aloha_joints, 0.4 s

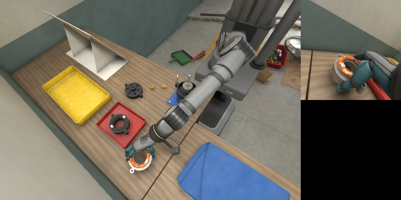R joints -23 57 -40 59 7 26 58, 737 -22 842, 37 10 -92, 67 -71 19, 81, tips 12 -6 104, 19 92 103, 2 88 106. Torso joints 402. Base. Camera 768 121 1420, -36 -40 -84, -62 78 -10
[-0.395, 0.986, -0.692, 1.024, 0.123, 0.462, 1.020, 1.00, 0.012, -0.006, 0.104, 0.019, 0.092, 0.103, 0.002, 0.088, 0.106, 0.402, 0.000, 0.000, 0.000]

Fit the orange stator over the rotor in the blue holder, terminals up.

[-0.385, 0.789, -0.589, 1.137, 0.115, 0.453, 0.818, 0.84, 0.015, 0.048, 0.095, 0.016, 0.048, 0.106, 0.004, 0.061, 0.104, 0.402, 0.000, 0.000, 0.000]
